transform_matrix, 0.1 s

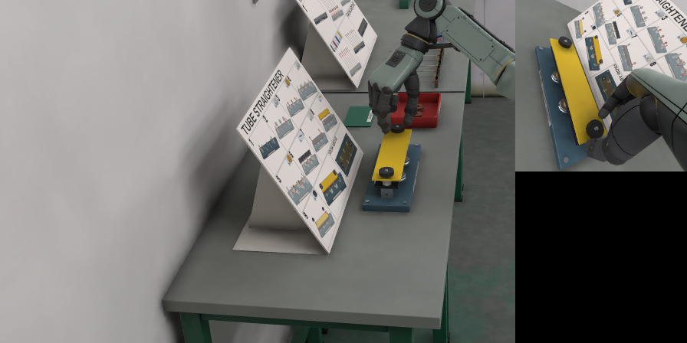R 550 -109 937, 1 1 -100, 58 82 2, 24, tips 19 26 149, 19 86 150, 8 52 89, -13 48 80. Base. Camera 35 1573 1749, 41 -79 -46, -91 -41 -11
matrix: -0.817 0.576 0.012 0.550 0.576 0.817 0.013 -0.109 -0.002 0.018 -1.000 0.937; gripper: 0.024; thumb: 0.019 0.026 0.149; index: 0.019 0.086 0.150; middle: 0.008 0.052 0.089; ring: -0.013 0.048 0.080
base: 0.000 0.000 0.000

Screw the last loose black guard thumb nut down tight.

matrix: -0.817 0.576 0.013 0.549 0.576 0.817 0.013 -0.108 -0.003 0.018 -1.000 0.937; gripper: 0.013; thumb: 0.019 0.035 0.149; index: 0.020 0.076 0.150; ring: -0.013 0.048 0.079
